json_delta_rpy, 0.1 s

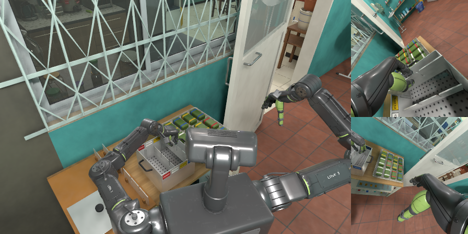R 345 -402 450, 0 0 -100, 100 0 0, 96, tips 15 -12 123, 21 106 124, 4 106 125, -13 107 122, -28 104 102. L 572 -33 169, 8 -9 -99, -39 91 -12, 0, tips 14 -39 124, 23 -52 125, 6 -53 125, -10 -43 56, -22 -41 51. Base. Camera -328 207 1089, 75 -21 -62, -28 -96 -1

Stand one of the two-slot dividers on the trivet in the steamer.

{"left": {"position": {"x": 0.2, "y": 0.1, "z": -4.2}}}
